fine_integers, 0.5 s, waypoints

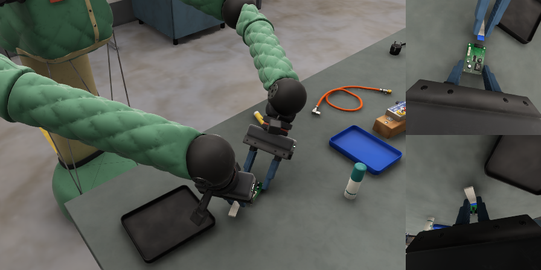R 1019 -177 32, -1 43 -90, -93 -33 -15, 16. L 1007 -90 18, 10 -64 -76, -99 -16 0, 44. Camera 1306 -580 637, -53 55 -65, 74 68 -2
101891,-17654,3238,-22774,15558,3571,1569,100713,-8990,1755,19778,-16769,7218,4369

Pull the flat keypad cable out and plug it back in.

102270,-16874,4499,-25167,12740,-270,1190,100704,-9079,1556,19811,-16746,7176,3379
